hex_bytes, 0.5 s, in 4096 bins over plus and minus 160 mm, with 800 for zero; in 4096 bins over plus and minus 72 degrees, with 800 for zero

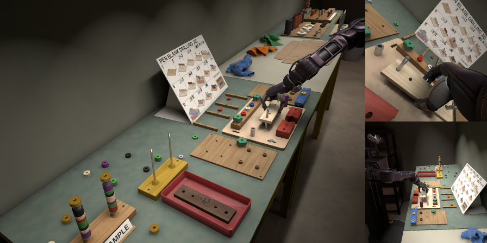R 331 533 982, 0 100 1, -85 0 53, 41, tips 12 12 104, 20 65 105, 5 65 105, -9 36 47, -19 35 42. Base. Camera 588, -2 51 86, 100 5 0

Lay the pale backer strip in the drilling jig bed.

8048049C5800800800AD3800800800800800800800800800800800800800800800800800800
